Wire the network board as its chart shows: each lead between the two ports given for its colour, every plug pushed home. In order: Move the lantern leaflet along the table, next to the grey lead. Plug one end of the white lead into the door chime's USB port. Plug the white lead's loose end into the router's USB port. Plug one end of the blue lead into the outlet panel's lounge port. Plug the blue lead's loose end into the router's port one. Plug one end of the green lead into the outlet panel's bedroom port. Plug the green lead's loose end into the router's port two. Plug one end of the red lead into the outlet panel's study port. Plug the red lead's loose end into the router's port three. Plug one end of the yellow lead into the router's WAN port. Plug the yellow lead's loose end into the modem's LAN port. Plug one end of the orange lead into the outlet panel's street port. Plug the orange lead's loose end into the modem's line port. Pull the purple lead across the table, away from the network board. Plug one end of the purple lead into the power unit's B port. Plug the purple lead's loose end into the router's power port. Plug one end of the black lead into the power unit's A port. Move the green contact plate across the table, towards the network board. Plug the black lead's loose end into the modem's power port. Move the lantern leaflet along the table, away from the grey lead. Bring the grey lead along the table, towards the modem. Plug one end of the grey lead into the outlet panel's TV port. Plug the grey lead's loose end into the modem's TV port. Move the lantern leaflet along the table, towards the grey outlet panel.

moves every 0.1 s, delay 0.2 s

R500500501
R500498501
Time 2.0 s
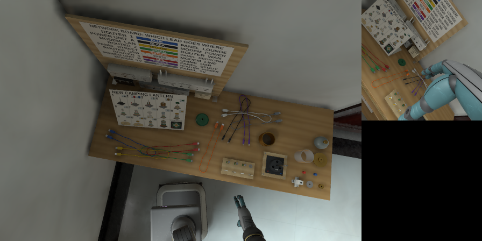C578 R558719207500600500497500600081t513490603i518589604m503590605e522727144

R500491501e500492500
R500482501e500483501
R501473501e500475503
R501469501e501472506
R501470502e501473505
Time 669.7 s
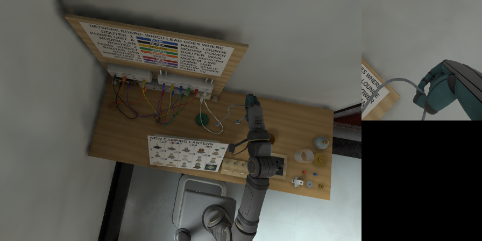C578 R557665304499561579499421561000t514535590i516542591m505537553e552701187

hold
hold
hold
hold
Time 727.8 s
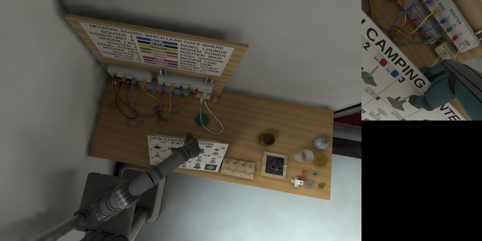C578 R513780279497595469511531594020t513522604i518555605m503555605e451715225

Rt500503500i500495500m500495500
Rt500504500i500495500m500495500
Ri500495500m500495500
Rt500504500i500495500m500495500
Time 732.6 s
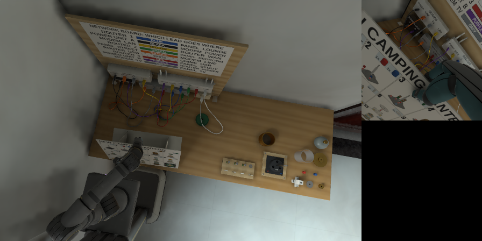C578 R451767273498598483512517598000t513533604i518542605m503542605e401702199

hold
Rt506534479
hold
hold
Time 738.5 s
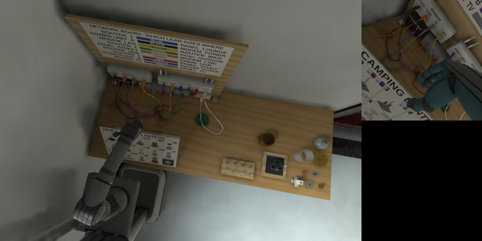C578 R451764294496595468508533594032t513517605i518562605m503561605e422702214

R496500475512478504500t500505500i500496500m500495500
R496499476512478505500t500505500i500496500m500495500
R496499476511478506500t500504500i500496500m500495500
R496500476511479507500t500505500i500496500m500495500
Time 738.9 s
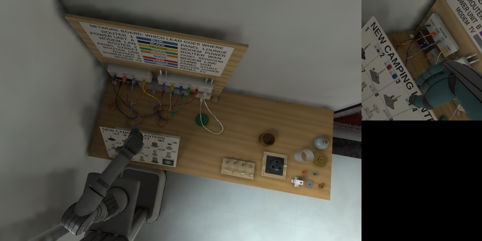C578 R449764286499598481484519597020t513523605i518557605m503555605e413701207

R496501476510479508500t500505500i500496500m500495500
R497503476510478508500t500505500i500496500m500495500
R497505476509478508500t500505500i500496500m500495500
R497509475508478509500t500505500i500495500m500495500
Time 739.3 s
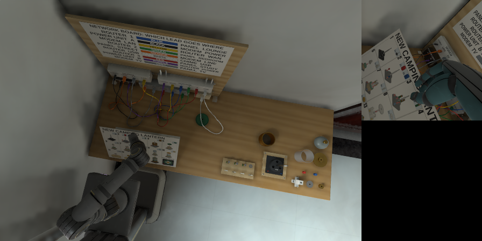C578 R447764278495600493460504592009t513529605i518552605m503549605e410701204

R497514475508478510500t500505500i500495500m500495500
R497521474507478510500t500505500i500495500
R498534475506479510500i500495500
R498547474505481509500t500505498i500497499m500498499
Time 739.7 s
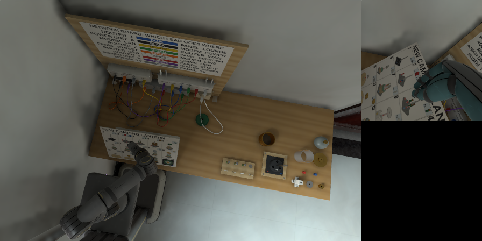C578 R446767270486599501439490578000t513534605i518547605m503543605e412701204

R498559475504483509500t501514494i499491496m500495497
R497565476503484508500t501516493i499490495
R497568476503485508500t501512495i499492497m501496498
R497569476503485507500t501503499i500498499m501500500e557519521
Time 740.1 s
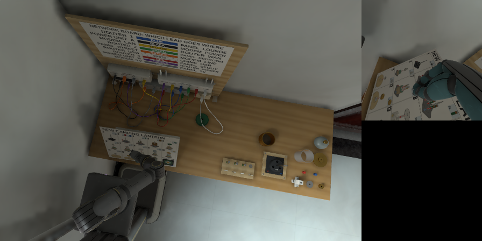C578 R445783261474597503425478562000t513538604i518544605m503541605e422701208

R497569478503486507500t501502499e561526520
R497569480502487506500i500498499
R498570486501490505500t500503499
R499569491500493503500
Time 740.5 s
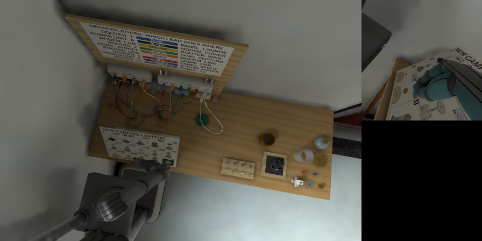C578 R443806253465594501418469548000t513537604i518545605m504541605e441707216

R500562497500496501500
R500551500
R500533501
hold
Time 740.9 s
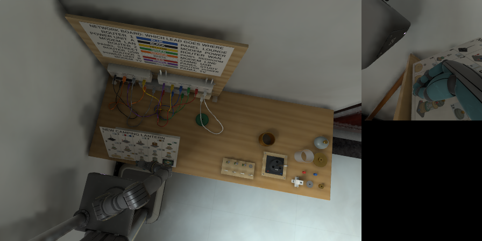C578 R443828250461592499416465541000t513537604i518545605m504541605e459721223

hold
R500500501
hold
hold
hold
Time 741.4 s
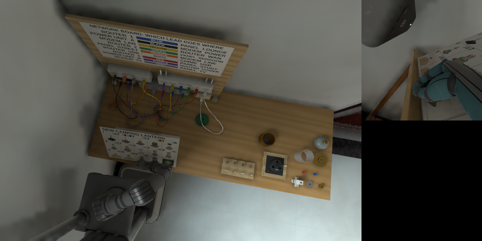C578 R443834250462592499415466541000t513537604i518545605m504541605e464727225

hold
R500499501
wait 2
R509500502
R517500504
R520500511
R516500517
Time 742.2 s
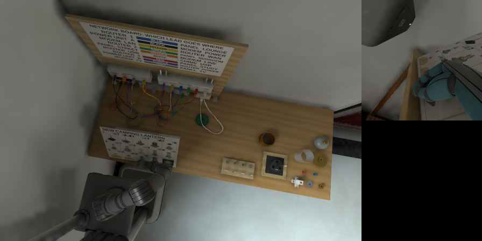C578 R444834251462592499415466541000t513537604i518545605m504541605e464727225

R511500523
R508500525
R507500527
R506500527
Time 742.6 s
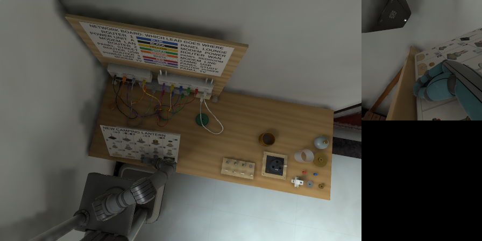C578 R449834256462592499415466541000t513537604i518545605m504541605e465730226

R506500527
R506500527
R506500526
R506500525
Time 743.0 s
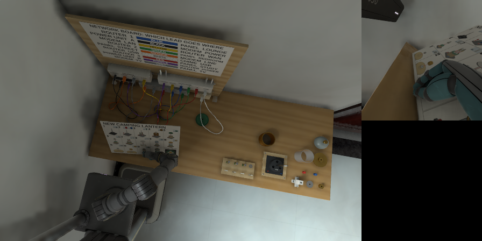C578 R451834265462592499415466541000t513537604i518545605m504541605e465732230

R505500522
R504500519
R503500515
R503500512
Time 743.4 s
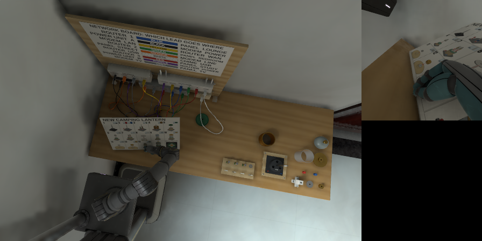C578 R453834272462592499415466541000t513537604i518545605m504541605e466735233

R502500508
hold
hold
hold
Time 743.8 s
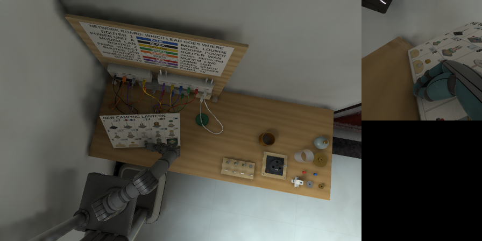C578 R454834276462592499415466541000t513537604i518545605m504541605e466737234

hold
R493500496
R485499493
R478499492
R475499495
R474499498
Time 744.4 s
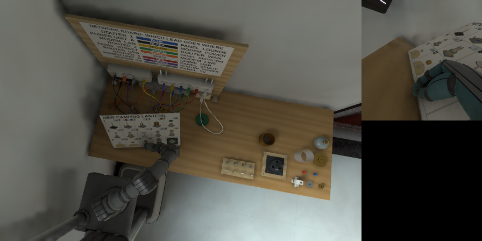C578 R452834276462592499415466541000t513537604i518545605m504541605e465736234

R475499501
R483500509
R492500517
R500500524e496508513
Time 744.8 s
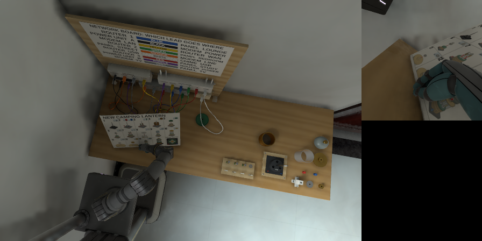C578 R444834274462593499415466541000t513537604i518545605m504541605e463733234

R503500527
R504500527
R504501527
R504501527
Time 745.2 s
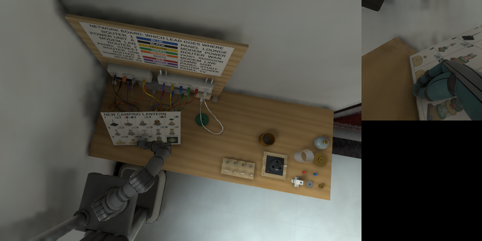C578 R442834281462592499415466541000t513537604i518545605m504541605e462734237

R504501527
R504501528
R503501527
R503501524
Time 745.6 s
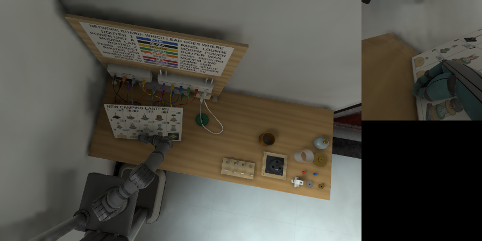C578 R444834289462592499415466541000t513537604i518545605m504541605e462738241

R502501520
R502501517
R502501514
R502501510
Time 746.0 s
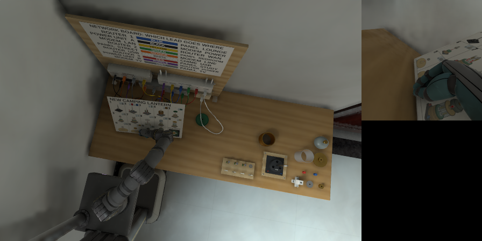C578 R445834297462592499415466541000t513537604i518545605m504541604e461742244

hold
hold
hold
hold
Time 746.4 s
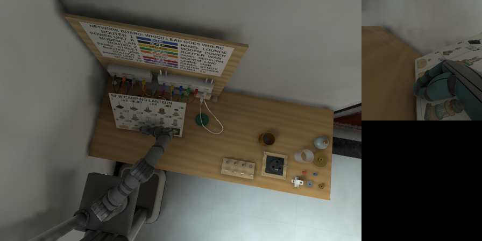C578 R445834301462592499415466541000t513537604i518545605m504541604e461744246

R498483487t500499500i500502501m499503502
R496464474t499484502i501516503m499513503
R495443470t499466502i500530502m499533502
R495434476t500463500i499529500m500535500
R497429484t500474498i499521497m501525498
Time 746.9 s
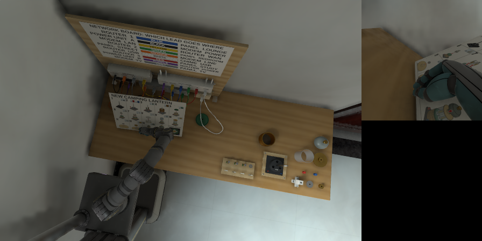C578 R445830298462593499415466541001t513534605i519549607m503545606e460739243

R498427489t501488498m501512498
R498426490
R498426490
R498427490
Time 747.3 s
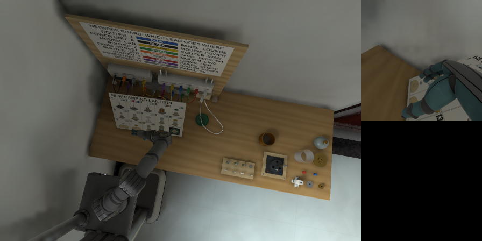C578 R443808291463593500415466541067t512499605i518579606m504579606e454722234

R498428491
R498436492
R499447494
R499466496
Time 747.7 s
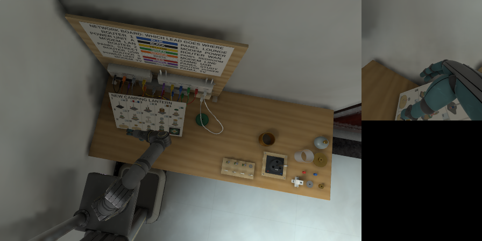C578 R443786289463593499415466541071t513498605i518581605m504581606e444711225

hold
hold
R501499500
hold
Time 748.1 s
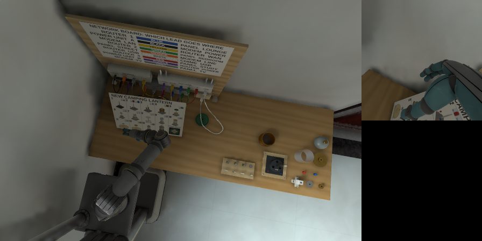C578 R442769287462593499415466541071t513498605i518581605m504581606e439708222

hold
hold
hold
hold
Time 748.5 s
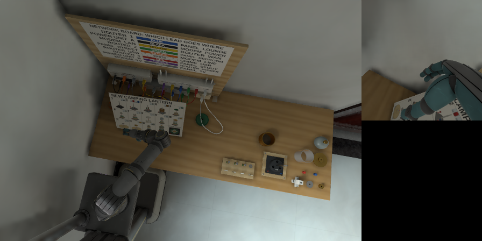C578 R442769286462593499415466541071t513498605i518581605m504581606e439708222

hold
hold
hold
hold
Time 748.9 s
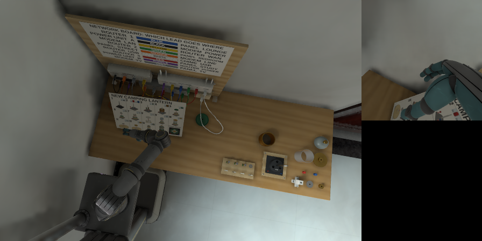C578 R442769286462593499415466541071t513498605i518581605m504581606e439708222

hold
hold
hold
hold
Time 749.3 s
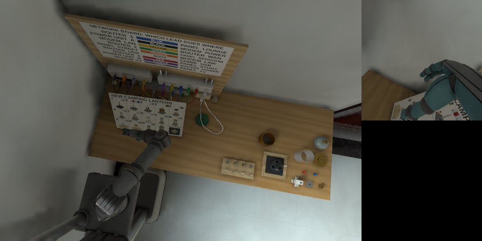C578 R442769286462593499415466541071t513498605i518581605m504581606e439708222

done
